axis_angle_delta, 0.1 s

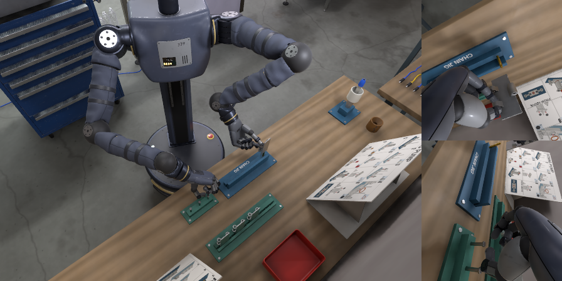R 602 28 62, 53 15 -84, -15 99 8, 7, tips 18 31 106, 18 62 108, 6 44 74, -10 41 66, -22 39 60. L 473 251 138, 78 63 -1, -5 7 100, 0, tips 16 -38 124, 18 -55 125, 7 -45 62, -10 -43 56, -22 -41 51. Camera 1023 -75 1051, -55 14 -82, 22 98 1

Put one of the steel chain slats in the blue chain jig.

right position: 0.0 0.0 0.0; rotation: -0.75 -0.02 -0.66 0.1; gripper: 0.8; thumb: 0.0 0.0 0.0; index: 0.0 0.0 0.0; middle: -0.1 0.0 0.0; ring: 0.0 0.0 0.0; little: 0.0 0.0 0.0
left position: 0.0 -0.4 -0.9; rotation: 0.16 -0.02 -0.99 2.1; gripper: 0.0; thumb: 0.1 -1.3 -0.5; index: 0.1 1.4 -0.6; middle: 0.0 0.0 0.0; ring: 0.0 0.0 0.0; little: 0.1 0.1 0.1
